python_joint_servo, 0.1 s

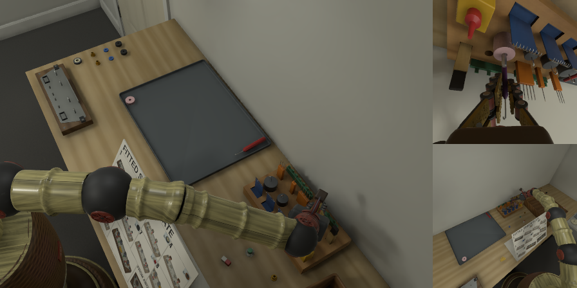R joints 18 63 11 39 51 57 89, 950 -114 108, 47 53 -71, -74 67 1, 10. Torso joints 184. Base. Camera 565 -600 1196, 12 57 -81, 98 -22 -1
arm.servo_j([0.320, 1.106, 0.192, 0.677, 0.883, 0.998, 1.551])
arm.gripper.move(0.010)
torso.move(0.184)
base.move(0.000, 0.000, 0.000)

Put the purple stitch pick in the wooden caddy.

arm.servo_j([0.320, 1.111, 0.196, 0.676, 0.888, 0.992, 1.541])
arm.gripper.move(0.000)
